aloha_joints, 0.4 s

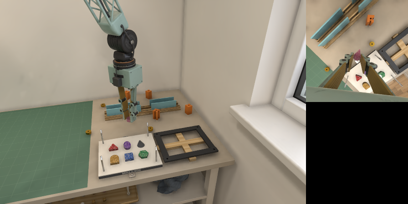R joints -2 44 107 1 28 -5, 781 35 898, 0 1 -100, 10 -99 -1, 30. Torso joints 167. Base. Camera 263 -578 1404, 65 58 -48, 66 -75 -3
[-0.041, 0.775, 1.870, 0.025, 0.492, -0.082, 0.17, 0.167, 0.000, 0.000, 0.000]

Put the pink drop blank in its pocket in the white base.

[0.039, 0.753, 1.930, -0.004, 0.462, -0.699, 0.00, 0.167, 0.000, 0.000, 0.000]
